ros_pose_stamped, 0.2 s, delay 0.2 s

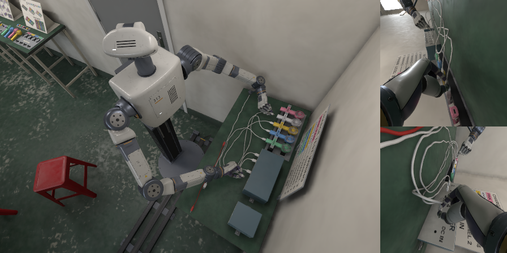R 541 74 53, 79 23 -57, -25 97 5, 4, tips 15 33 124, 16 59 125, 7 45 62, -10 43 56, -22 42 50. L 441 550 53, 84 11 -53, -16 99 -5, 2, tips 14 -34 124, 16 -57 125, 7 -45 63, -10 -43 56, -22 -42 51. Base. Camera 647 -280 1214, -41 30 -86, 73 68 -11
right_pose: {position: {x: 0.5410, y: 0.0736, z: 0.0531}, orientation: {x: -0.098, y: 0.881, z: 0.081, w: 0.455}}
right_gripper: {position: 0.0040}
right_thumb: {thumb_x: 0.0152, thumb_y: 0.0329, thumb_z: 0.1242}
right_index: {index_x: 0.0161, index_y: 0.0588, index_z: 0.1253}
right_middle: {middle_x: 0.0069, middle_y: 0.0449, middle_z: 0.0624}
right_ring: {ring_x: -0.0101, ring_y: 0.0432, ring_z: 0.0557}
right_little: {little_x: -0.0221, little_y: 0.0419, little_z: 0.0505}
left_pose: {position: {x: 0.4413, y: 0.5502, z: 0.0527}, orientation: {x: -0.082, y: 0.871, z: 0.019, w: 0.485}}
left_gripper: {position: 0.0017}
left_thumb: {thumb_x: 0.0144, thumb_y: -0.0344, thumb_z: 0.1242}
left_index: {index_x: 0.0162, index_y: -0.0573, index_z: 0.1254}
left_middle: {middle_x: 0.0066, middle_y: -0.0450, middle_z: 0.0626}
left_ring: {ring_x: -0.0102, ring_y: -0.0430, ring_z: 0.0559}
left_little: {little_x: -0.0218, little_y: -0.0417, little_z: 0.0508}
base: {forward: 0.0000, left: 0.0000, turn_left: 0.000}

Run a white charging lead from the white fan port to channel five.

right_pose: {position: {x: 0.5429, y: 0.0748, z: 0.0531}, orientation: {x: -0.091, y: 0.882, z: 0.085, w: 0.455}}
right_gripper: {position: 0.0000}
right_thumb: {thumb_x: 0.0165, thumb_y: 0.0446, thumb_z: 0.1207}
right_index: {index_x: 0.0179, index_y: 0.0472, index_z: 0.1212}
right_middle: {middle_x: 0.0069, middle_y: 0.0450, middle_z: 0.0624}
right_ring: {ring_x: -0.0106, ring_y: 0.0428, ring_z: 0.0552}
right_little: {little_x: -0.0217, little_y: 0.0419, little_z: 0.0504}
left_pose: {position: {x: 0.4440, y: 0.5509, z: 0.0520}, orientation: {x: -0.097, y: 0.869, z: 0.011, w: 0.485}}
left_gripper: {position: 0.0001}
left_thumb: {thumb_x: 0.0157, thumb_y: -0.0471, thumb_z: 0.1200}
left_index: {index_x: 0.0180, index_y: -0.0456, index_z: 0.1212}
left_middle: {middle_x: 0.0066, middle_y: -0.0448, middle_z: 0.0629}
left_ring: {ring_x: -0.0103, ring_y: -0.0433, ring_z: 0.0557}
left_little: {little_x: -0.0214, little_y: -0.0416, little_z: 0.0508}
